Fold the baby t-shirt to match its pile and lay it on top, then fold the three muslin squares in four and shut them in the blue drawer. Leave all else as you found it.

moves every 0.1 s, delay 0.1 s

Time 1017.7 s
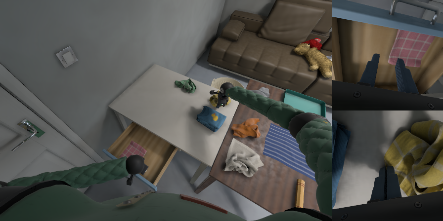C554 R602734427501600506518494598002e633622315 L459725312493596527417479551030e345648259 E506553

hold
R500496500501500500500 L500497500500499499500
R501491501502500500500 L499495502501498498500
R502482504503500500500 L498492504501495496500
R502474505504500501500 L498490505501493495503e495495502
R502467505504500501500 L497488506501492494500
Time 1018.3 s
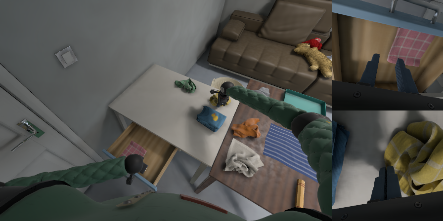C554 R603729428501600509518491598002e637619312 L458722313495596528413482546030e343646258 E506553

R501465505505500501500 L497486508501490492500
R501464506505500501500 L496484510501489491500
R500466504504500502500 L496484511501488491500
R500465504504500502500 L496484512501488490500
R499465503505500501500 L495485512501488490500
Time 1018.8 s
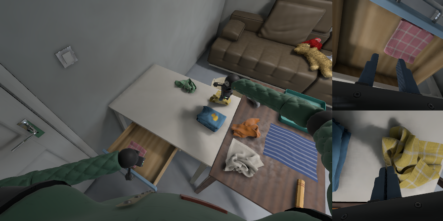C554 R603711431498599517519484597002e646612310 L456715319504596529404496528033e338641256 E506553

R499463502505500501500 L495485512500488490503
R498460502505500501500 L497486512499488490500
R499457503505500502500 L497488512499489490500
R497454503505500502500 L497489513499489490500
R497455502505500501500 L497490513499489490500
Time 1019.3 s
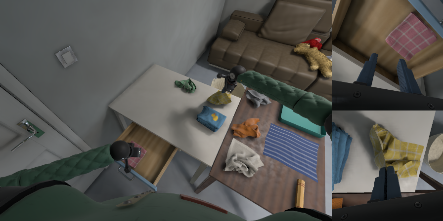C554 R603691433496597526519475595002e654604306 L454708326515594530401514507036e334637253 E506553

R496453502505500501500 L497490513498488489500e496495501
R497452503505500502500 L497490514498488489500e496495501
R496451503506500502500 L498490516498488488500
R496453503505501502500 L498491516497488488500
R496453503505501502500 L498490517496488487500
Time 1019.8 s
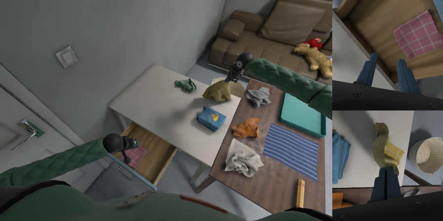C554 R601667435494593535520467592002e661596303 L453704334528591531407534485036e331634251 E506553

R495454503505500502500e504485503 L498490518495488487500
R495458503505500502500 L498491517495488487503
R494457504504500502500 L499491518495488487500
R494460504504500502500 L499491518494488487500
R493464504504500503500 L499491518494488487500
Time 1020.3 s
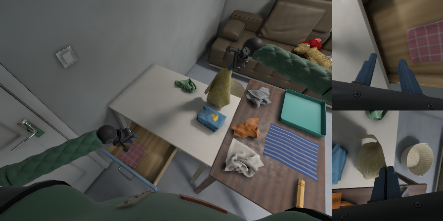C554 R598646437491590542522461589002e664590302 L452699343541586530421550463039e331633250 E506553

R493468504504501503500 L498490519493488487500
R493471504503501503500 L499491518493489487500
R492475504502500503500 L499492518493490488500
R487479503502500503500 L500492518493490488500
R481481503502501504500 L500491518492490488500
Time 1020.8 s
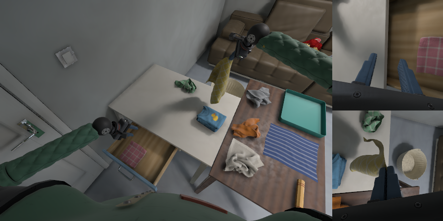C554 R594629440486587547525457587002e664586304 L452695354555578529447560440039e332634251 E506553

R473482502501501504500 L500491517492491488500
R466482500500501505500 L500492517492492488500e506505510
R460483498500502505500 L500492517492492488500
R458485496500502505500 L499492518492492489500
R456487494499502506500 L500491518491492488500
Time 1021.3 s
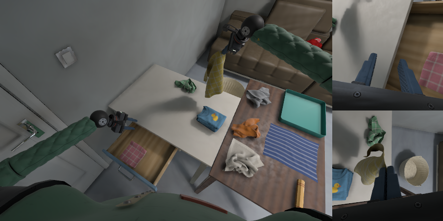C554 R577621441481585548531459586002e658586310 L452691364567569527471558424039e334637253 E506553

R459488493499502506500 L501491519490492488500
R462491491499502505500 L502491520490492488500
R466494489499502504500 L503490521489493487500
R469497486498501503500 L503490522489493487500
R472498484499501503500 L502490522489493487500
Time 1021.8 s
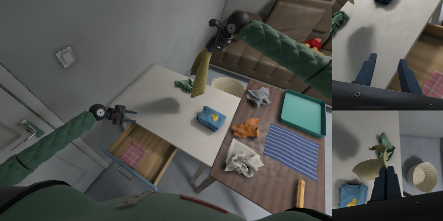C554 R557617437475585547537463585002e652589316 L453687375578558525494546411039e340642257 E506553

R473499481499501503500 L502492521488494488500
R472498478499501503500e491505507 L503491521488494488500
R471498476498501503500e490502509 L503491521489495489500
R471499476498501503500e490505508 L503492519489496489500
R471499475 L502492519490496490500
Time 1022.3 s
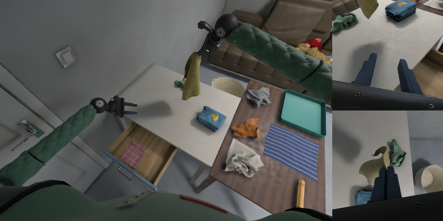C554 R541617427472585545540468586002e649590318 L454683387586545522512525404039e348649263 E506553

R473499476499500502500 L503493517490496491500
R475498477498501502500 L502492515491497492500
R478498479498501502500 L502494512492498493500
R481498481499500502500 L502495511494498494500
R485499484 L502495509495498495500
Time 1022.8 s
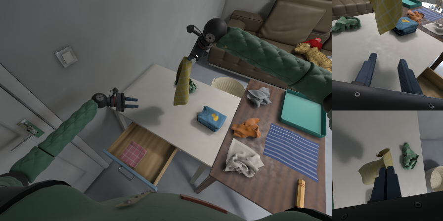C554 R527616415469585544542471586002e646593320 L455680395592535520519506402039e354653268 E506553

R489499488500500501500 L502496505496499496500
R494498492499501501500 L501497503498499498500
R498498495 L501498501
hold
L501499498500500500500
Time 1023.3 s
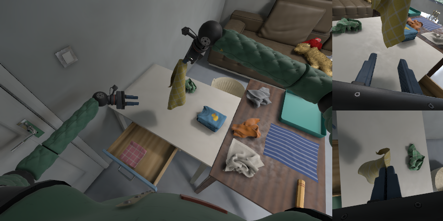C554 R523616411469585543543473586002e645594321 L455679398593531520521500402039e356654269 E506553

hold
hold
hold
L501498499
R501498498
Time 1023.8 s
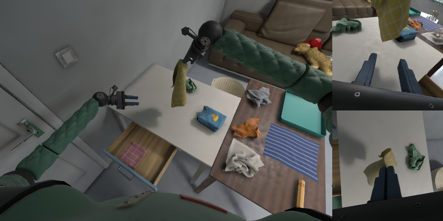C554 R523616411468585543543473586002e645594321 L455679398593531520521500402039e356654269 E506553

hold
L500498498
hold
hold
L501498499
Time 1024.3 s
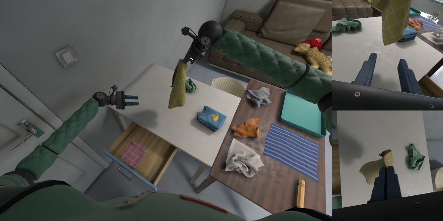C554 R523616411469585543543473586002e645594321 L455679398593531520521500402039e355654269 E506553

hold
hold
hold
hold
hold
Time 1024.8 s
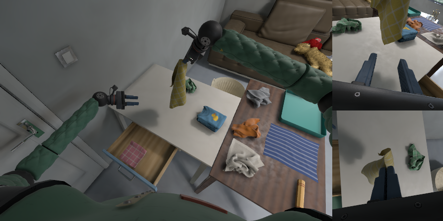C554 R523616411469585543543473586002e645594321 L455679398593531520521500402039e355654269 E506553

hold
hold
hold
hold
hold
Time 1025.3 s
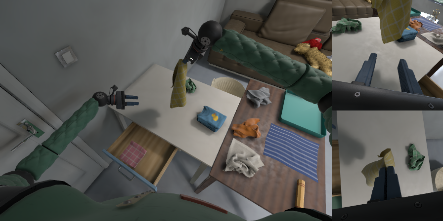C554 R523616411469585543543473586002e645594321 L455679398593531520521500402039e355654269 E506553

hold
hold
hold
hold
hold
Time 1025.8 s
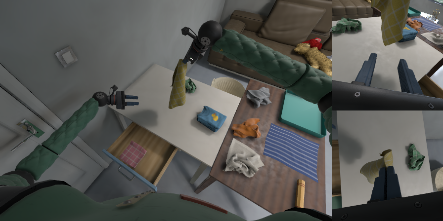C554 R523616411469585543543473586002e645594321 L455679398593531520521500402039e355654269 E506553

hold
hold
hold
hold
hold
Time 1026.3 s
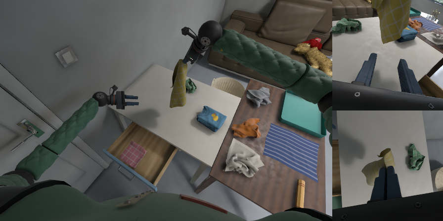C554 R523616411469585543543473586002e645594321 L455679398593531520521500402039e355654269 E506553

hold
hold
hold
hold
hold
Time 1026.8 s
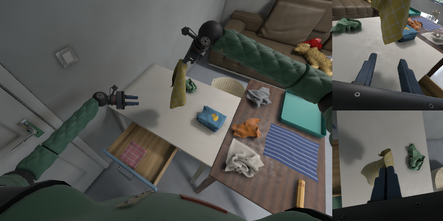C554 R523616411469585543543473586002e645594321 L455679398593531520521500402039e355654269 E506553

hold
hold
hold
hold
hold
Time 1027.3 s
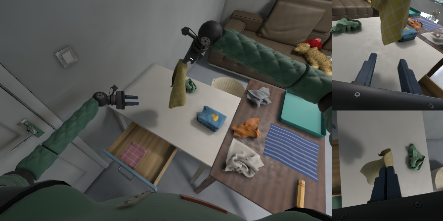C554 R523616411469585543543473586002e645594321 L455679398593531520521500402039e355654269 E506553

hold
hold
hold
hold
hold
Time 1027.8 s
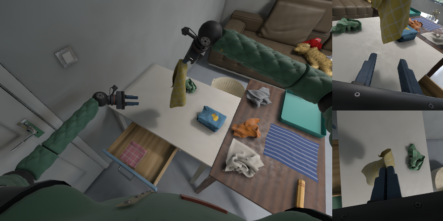C554 R523616411469585543543473586002e645594321 L455679398593531520521500402039e355654269 E506553

hold
hold
hold
hold
hold
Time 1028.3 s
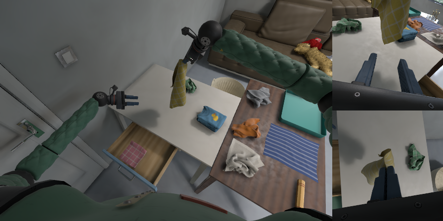C554 R523616411469585543543473586002e645594321 L455679398593531520521500402039e355654269 E506553

hold
hold
hold
hold
L504498500500499500503
L508496502501498499505
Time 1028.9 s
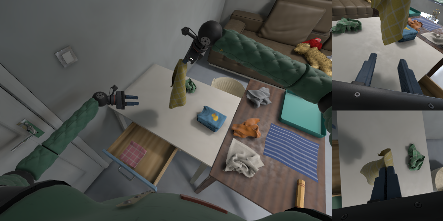C554 R523616411469585543543473586002e645594321 L455679398593531520522500402039e355654269 E506553

L514494504501497498500
L519493505502496497504
L525492507502494495500
L529491509502493495504
L531490511503493495500
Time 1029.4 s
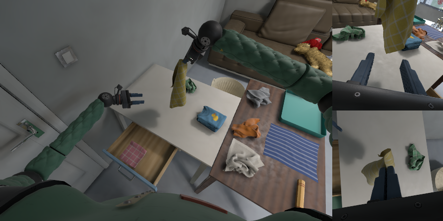C554 R523616411469585543543473586002e645594321 L464677401593525528529501404051e361658269 E506553

R501498498501500500500 L533490511503493494500
L532492511502493494500
L531492511502494494504
L529494511503494495500
L528496511502495495500
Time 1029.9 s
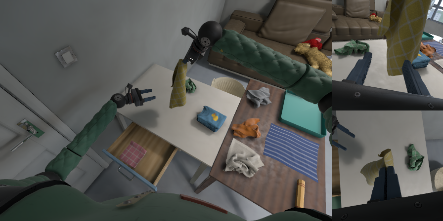C554 R523616411469584543543472586002e645594321 L480673408591514540540501408055e374666271 E506553

L527497510502496495500
R500499499 L526498511501496496500
L525499511501496497500
L523498511501496497500
L520498508
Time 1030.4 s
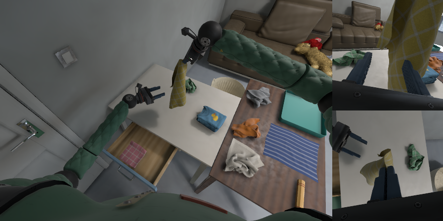C554 R523616411469584543543472586002e644594321 L495672415588505548548500412055e391673274 E506553

L513498505501498498500
L505499502
L501499500
hold
hold
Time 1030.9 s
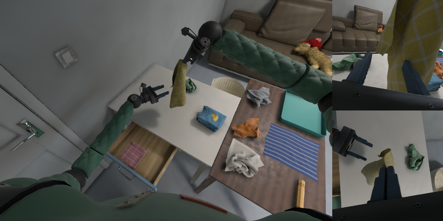C554 R522616411468584543543472586002e644594321 L499672417587504549549500413055e395674275 E506553

hold
hold
hold
L499498499
hold
hold
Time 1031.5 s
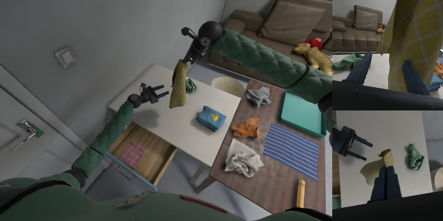C554 R523616411468584543543472586002e644594321 L499672417587504549549500413055e395674275 E506553

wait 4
L502499501
L505499504
L509499508500499500500
L512499512500499500497
L514498514500499500500
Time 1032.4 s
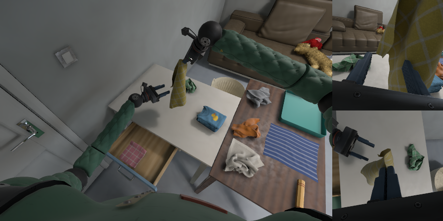C554 R523616411469584543543472586002e644594321 L502673419587503550550500413055e399674279 E506553

L515498514500498501500
L515499514
L513499512500499500500
L510499509
L507498506500499500500
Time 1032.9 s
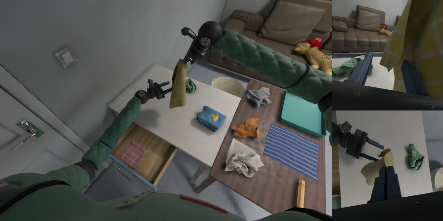C554 R522616411468584543543472586002e644594321 L509673427586504551551500414052e405674285 E506553

L502498503500499500497
hold
hold
L499498498501500500485
hold
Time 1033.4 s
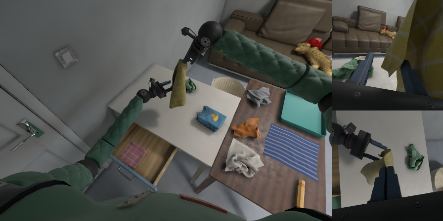C554 R522616411468584543543472586002e644594321 L510673428585504552552500415039e406674286 E506553

L500499499500500500500
hold
L499499499500500500486
L499498499
hold
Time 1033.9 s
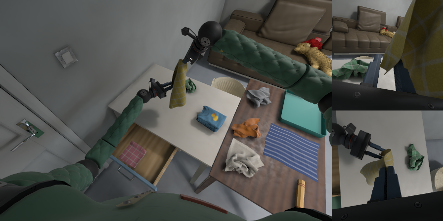C554 R522616411468584543543472586002e644594321 L510673428585504552552500415020e406674286 E506553

hold
L499499499500500500489
hold
L499498499500500500495
hold
